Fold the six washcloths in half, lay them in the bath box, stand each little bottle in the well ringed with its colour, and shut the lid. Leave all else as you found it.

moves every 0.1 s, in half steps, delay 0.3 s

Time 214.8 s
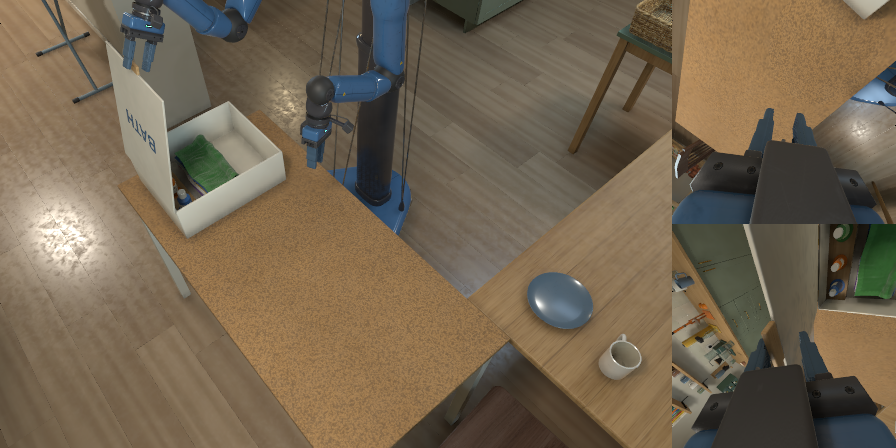C553 R363719542468581451564557552043e416732611 L479786517489597476542526587030e536761585

R541518532496498502500
R541520532496498502500
R541522532
R538524532497500500497
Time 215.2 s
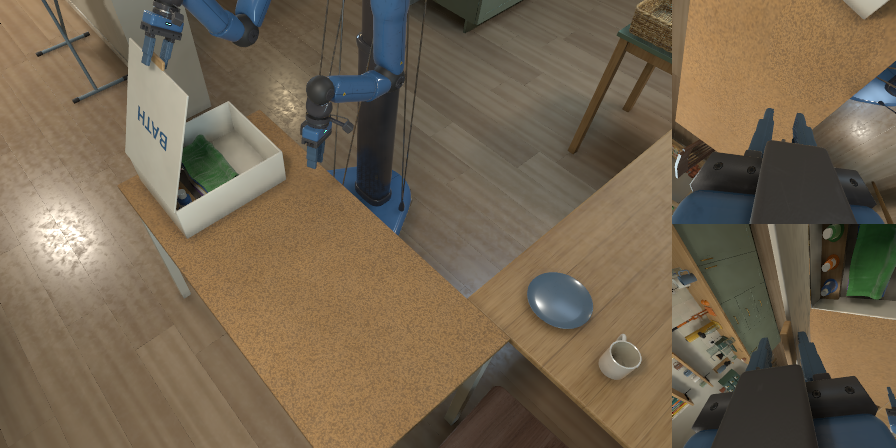C553 R373722550466578448562560551040e423741617 L479786517489597476542526587030e536761585

R538526532496498502500
R539526531496498502500
R538528530496498502500
R536530528496496499500
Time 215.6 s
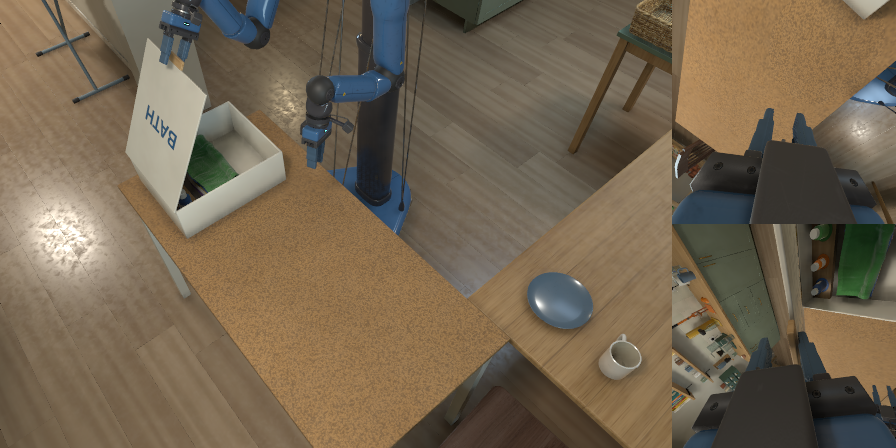C553 R383728558466576445561563549039e430748624 L479786517489597476542526587030e536761585

R536532528496496499500
R536532528494498500500
R535534527494498500500
R535534527497496500500
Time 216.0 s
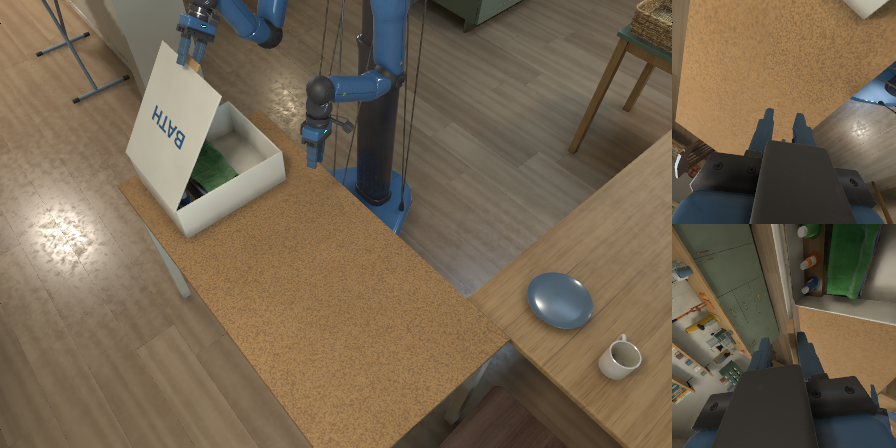C553 R391734565467574442559565548037e439755634 L479786517489597476542526587030e536761585

R535536527497496500500
R532538524496498502500
R529540525496498502500
R529540525496498502500
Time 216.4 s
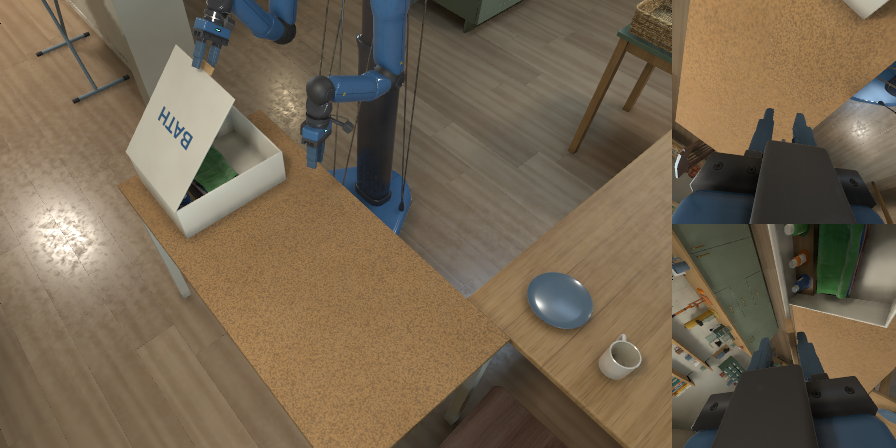C553 R399742571468572439558567547037e449760647 L479786517489597476542526587030e536761585

R529542525496498502500
R529542522496498502500
R527542520496498502500
R526544522496498502500
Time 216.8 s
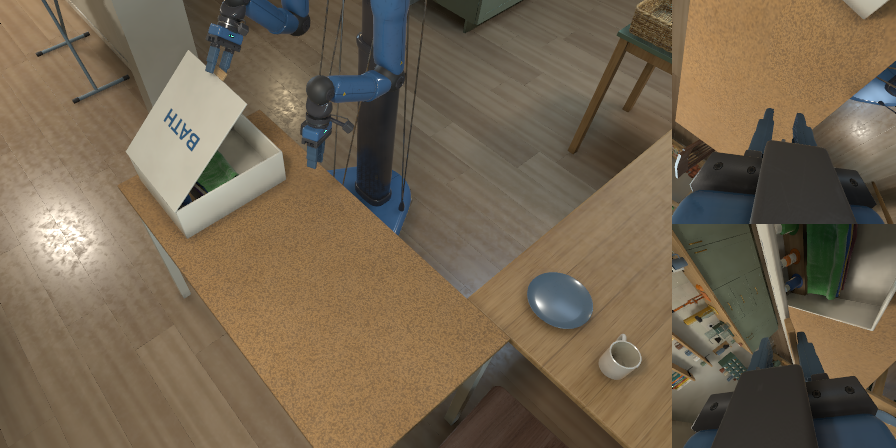C553 R406751576467569436556569546037e461762661 L479786518489597476542526587030e536761585

R524546521496498502500
R523546519497500503500
R523548519496500505500
R521548518
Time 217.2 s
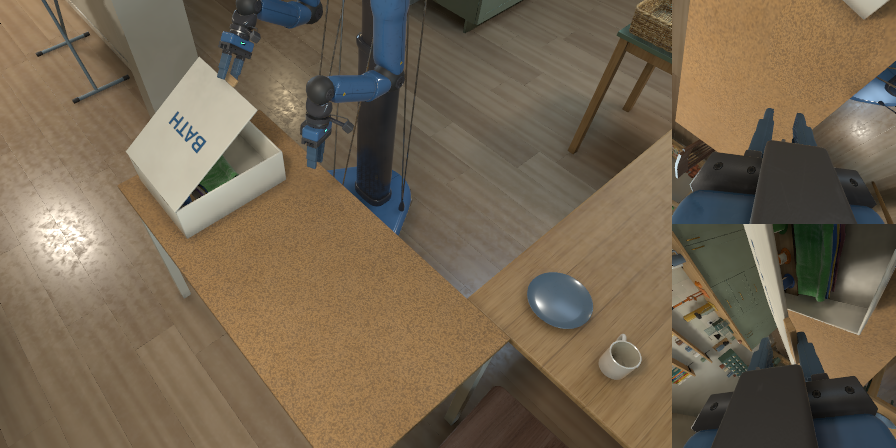C553 R412761581467567433554571545037e471760676 L479786517489597476542526587030e536761585

R520548517497500503500
R518548516497500503500
R518550516497500503500
R517552514497500503500
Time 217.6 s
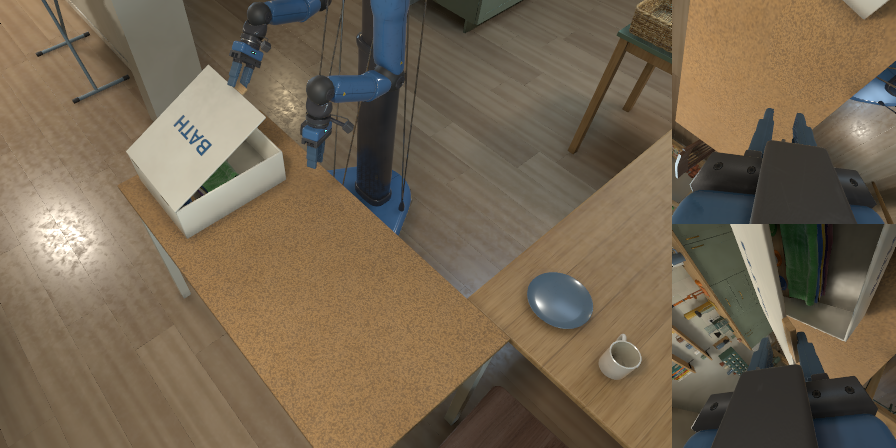C553 R417772585466564432553573543037e479756688 L479786518489597476542526587030e536761585

R515552513497500503500
R514552512497500503500
R514552512497500503500
R511552509497500503500
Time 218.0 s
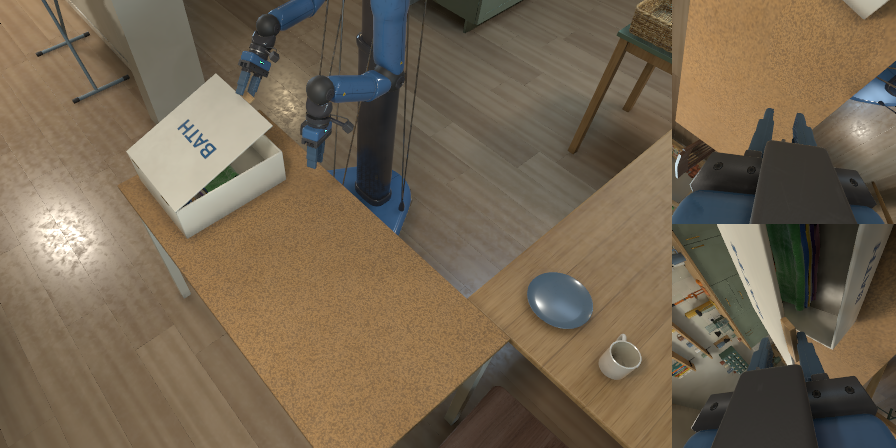C553 R420782588465563431551575542037e482751697 L479786517489597476542526587030e536761585

R509554508497500503500
R508548506
R506540505499500502500
R505532504499500502500
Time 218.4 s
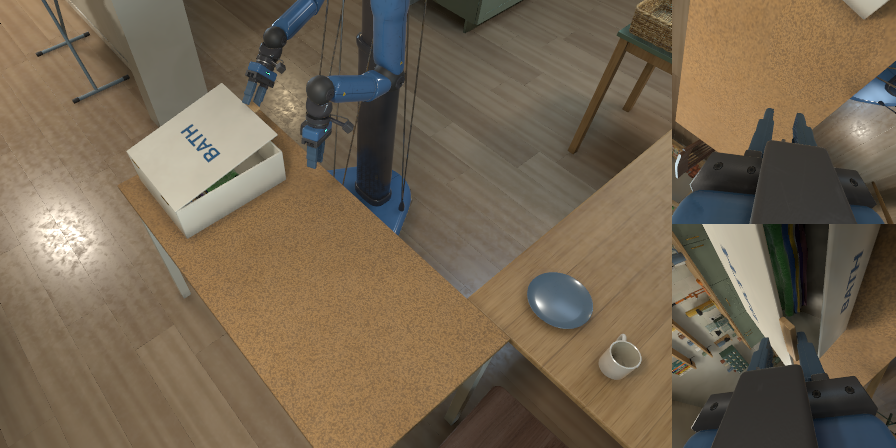C553 R423795591463560429549578540037e483749702 L479786518489597476542526587030e536761585

R503524503
R502512501
hold
hold
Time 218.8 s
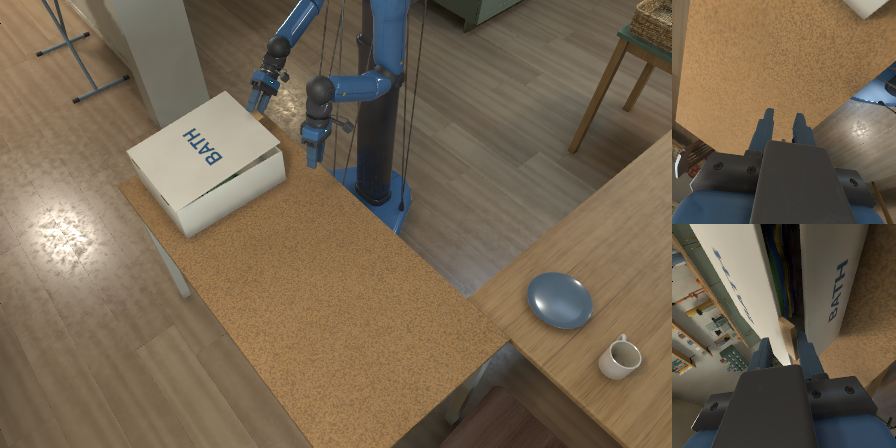C553 R425804592462559428548579539037e482749703 L479786517489597476542526587030e536761585

R500502500
R500506500499500502500
R502510501
R502514501
R502518501
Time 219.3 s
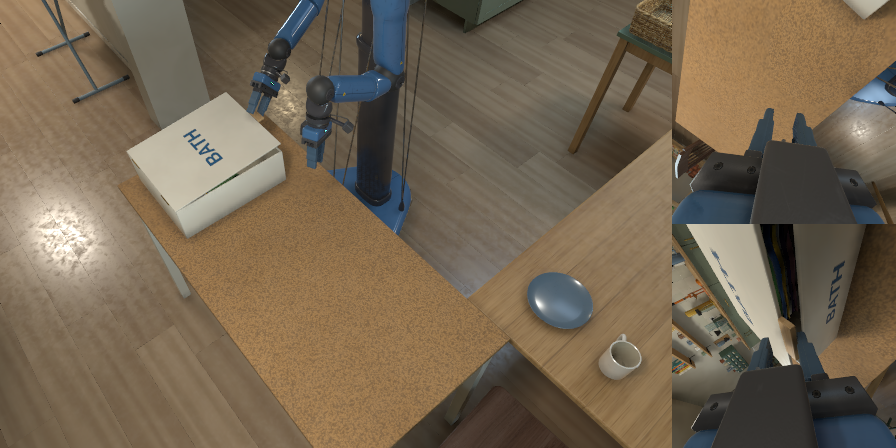C553 R425805592462559429548579539037e481749703 L479786517489597476542526587030e536761585

R502518501
R502520501499500502500
R500520500
R500520500
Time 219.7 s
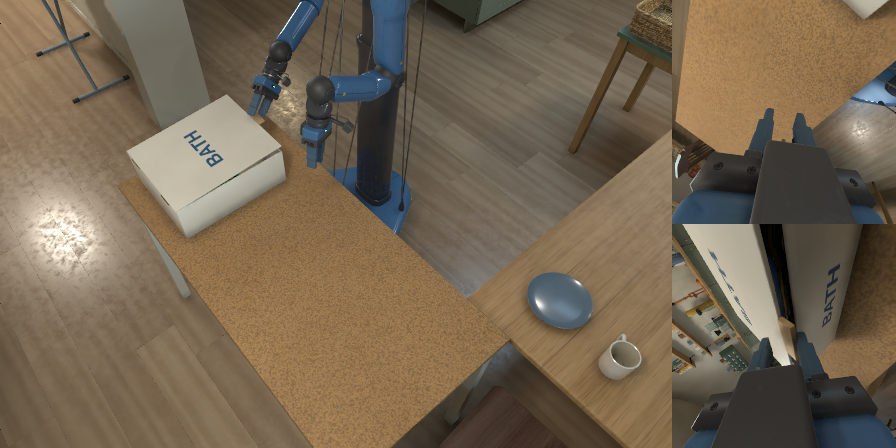C553 R425809592462558428547579539037e481749703 L479786518489597476542526587030e536761585

R500520500
R500518500
R500516500
R500512500
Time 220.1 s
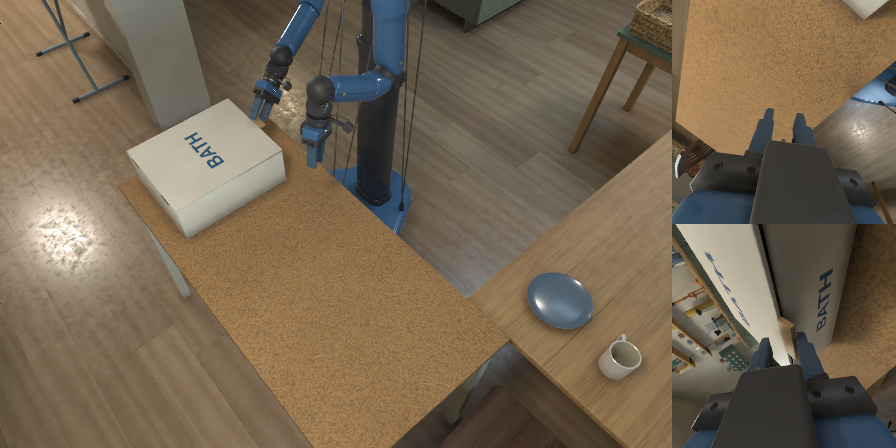C553 R425813592461557428547580538037e480750702 L479786518489597476542526587030e536761585

R502508501
R500506503
hold
hold
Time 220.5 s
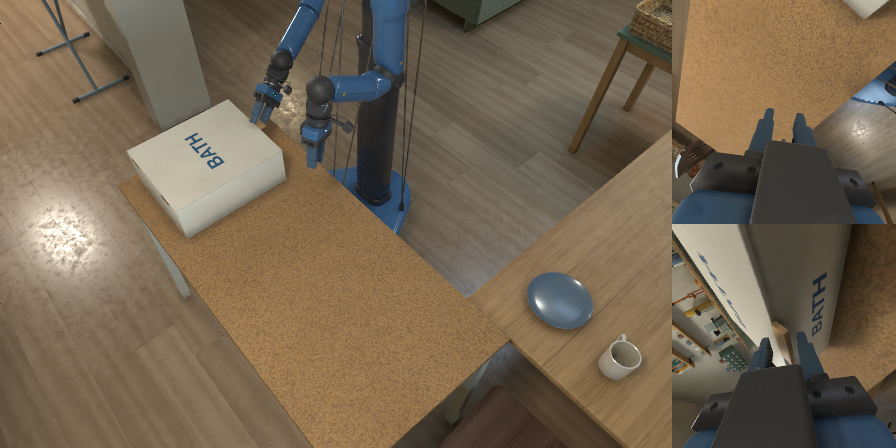C553 R425817592461557428547580538037e479750701 L479786517489597476542526587030e536761585

hold
R506494508499500502540
R511488518499500502540
R515480526500500500540
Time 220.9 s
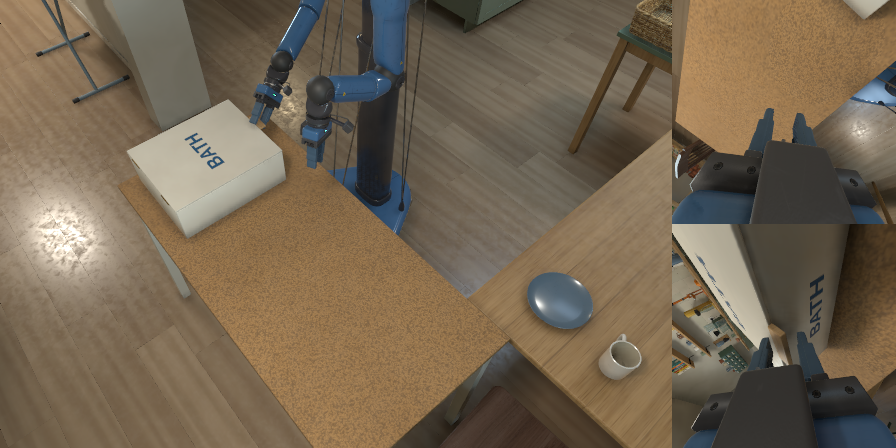C553 R425818593461557428547580538037e480751700 L479786518489597476542526587030e536761585

R517474533501500498540
R517466538505502497540
R516460543509504492540
R511458543513504490500
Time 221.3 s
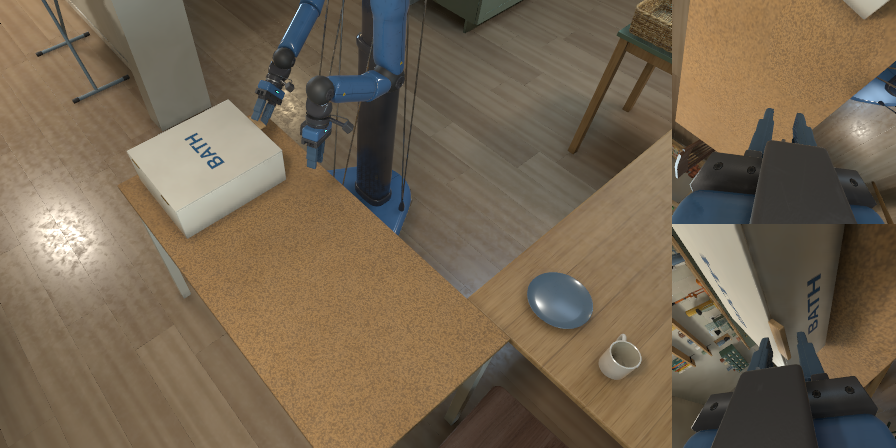C553 R427815596461557428546580538039e481748704 L479786517489597476542526587030e536761585

R505456541516504487500
R503458534516504487500
R501464527513504490500
R496472520509502492500
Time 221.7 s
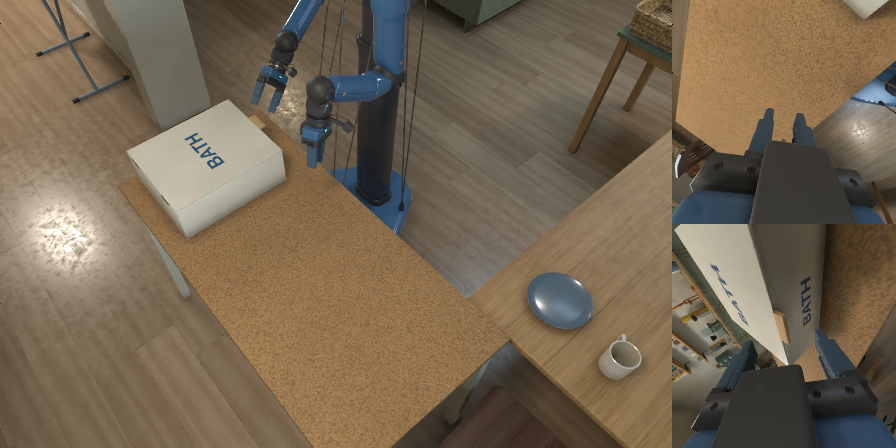C553 R431807605463564433551575542091e485742712 L479786518489597476542526587030e536761585

R496478515507502495500
R498488509
hold
hold
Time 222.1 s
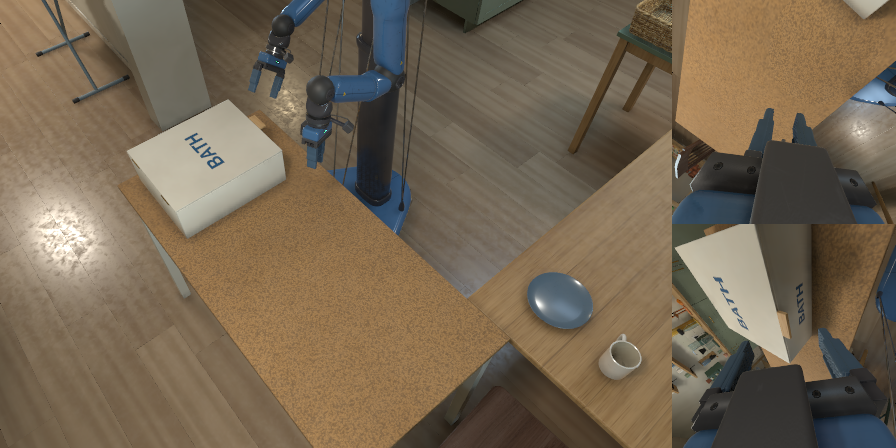C553 R431799612467573440558566548094e496739710 L479786517489597476542526587030e536761585

hold
hold
hold
hold
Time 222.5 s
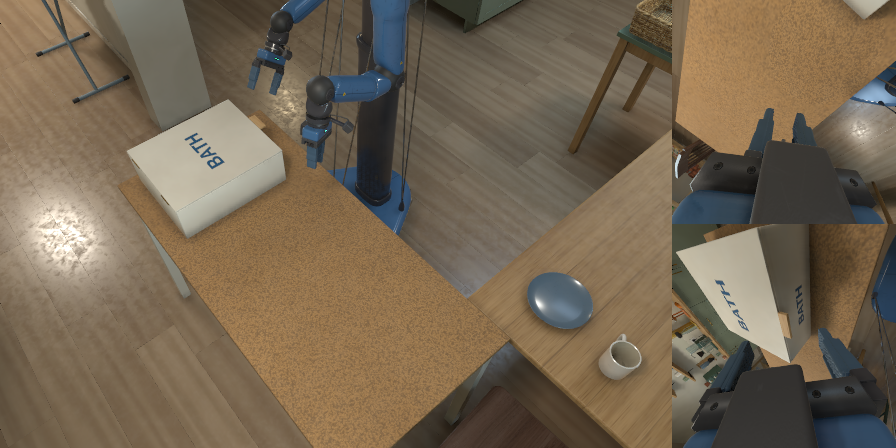C553 R430797613467574442559565548094e497738710 L479786518489597476542526587030e536761585

hold
hold
hold
hold
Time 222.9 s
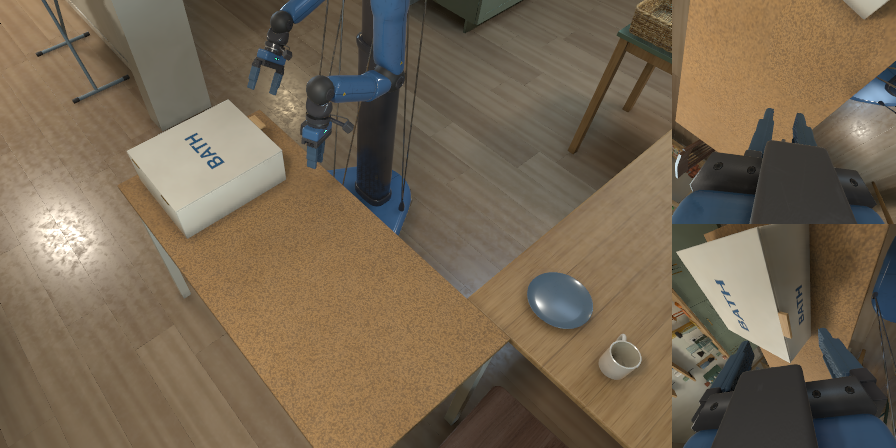C553 R430797613467574442559565548094e497738710 L479786517489597476542526587030e536761585

hold
hold
hold
hold
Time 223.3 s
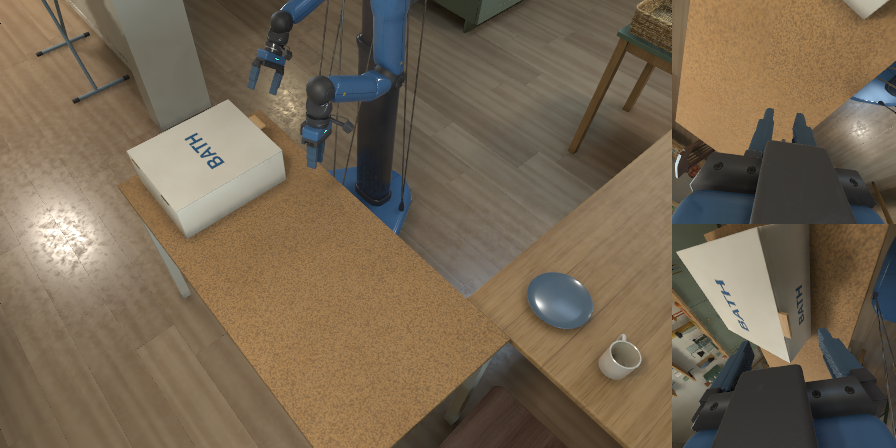C553 R430797613467574442559565548094e497738710 L479786517489597476542526587030e536761585

done
